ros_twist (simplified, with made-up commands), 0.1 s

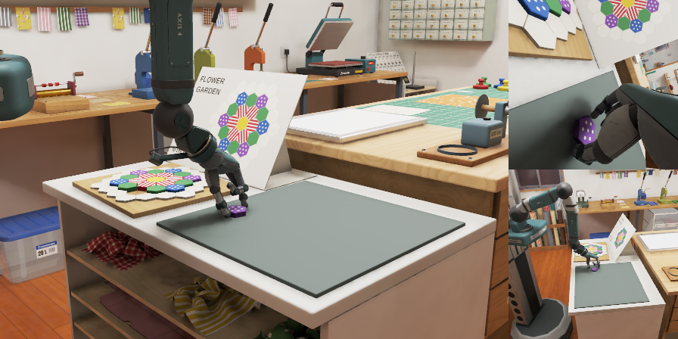R 522 94 25, 21 -27 -94, 80 59 1, 33, tips 15 13 124, 15 80 126, 6 43 74. Base. Camera 137 -961 399, 36 90 -25, 92 -38 -1

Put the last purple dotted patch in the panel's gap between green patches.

twist: {linear: {x: 0.000, y: 0.000, z: 0.000}, angular: {x: 0.00, y: 0.00, z: 0.00}}
gripper: {position: 0.031}
thumb: {thumb_x: 0.000, thumb_y: 0.026, thumb_z: 0.000}
index: {index_x: 0.000, index_y: -0.029, index_z: -0.002}
middle: {middle_x: 0.000, middle_y: 0.000, middle_z: 0.000}
cmd_vel: {linear: {x: 0.000, y: 0.000}, angular: {z: 0.00}}
